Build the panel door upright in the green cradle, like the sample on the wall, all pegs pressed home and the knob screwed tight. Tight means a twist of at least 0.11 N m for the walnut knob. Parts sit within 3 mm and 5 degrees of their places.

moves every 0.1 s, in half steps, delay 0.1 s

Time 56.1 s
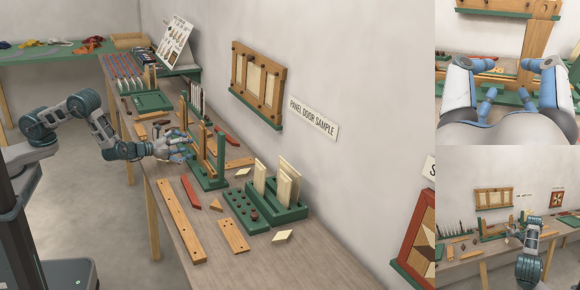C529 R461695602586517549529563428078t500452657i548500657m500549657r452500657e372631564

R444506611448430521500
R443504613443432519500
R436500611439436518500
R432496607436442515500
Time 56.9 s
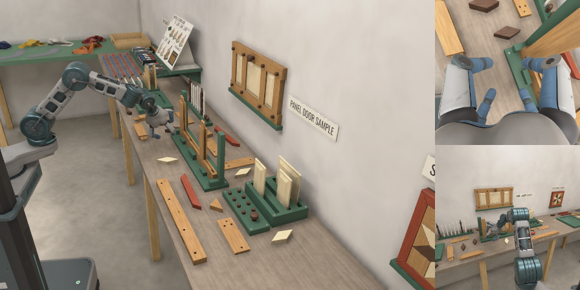C529 R431696648519584551581516444083t500449657i551500657m500551657r449500657e360613590

R405488594446470508500
R401492587449476508500
R402502580453482510500
R406514573462488510500
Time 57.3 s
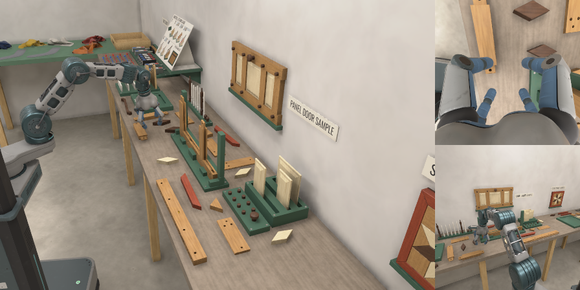C529 R410694666506598518591502458083t500449657i551500657m500551657r449500657e351615610

R430536552472494508500
R457554531483496506500
R482556513
R494546503
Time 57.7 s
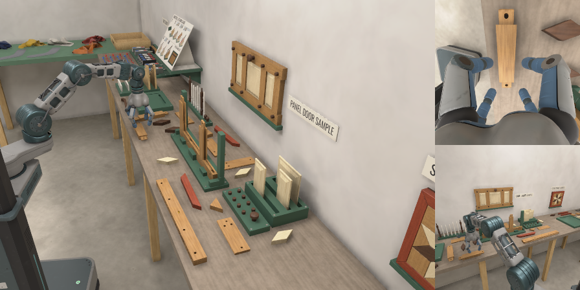C529 R397703675500600500593500462083t500449657i551500657m500551657r449500657e346622626

R500524500
R501508499
hold
R500500500
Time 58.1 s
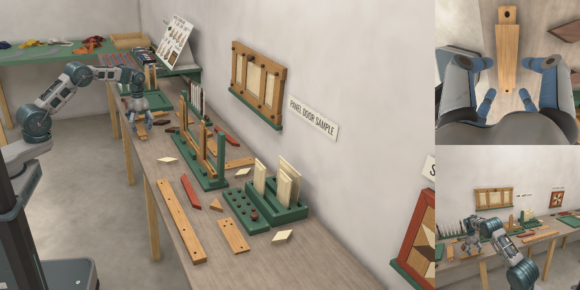C529 R397707675500600500593500462083t500449657i551500657m500551657r449500657e347624627

R500502500
R499514501
R499524501
R499530501
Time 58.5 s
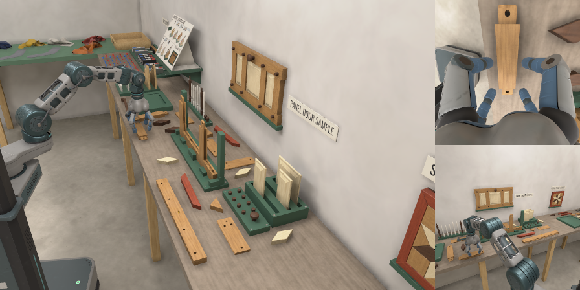C529 R397709675500600500593500462083t500449657i551500657m500551657r449500657e347624627

R500530500
R500528500
R499524499
R499514499
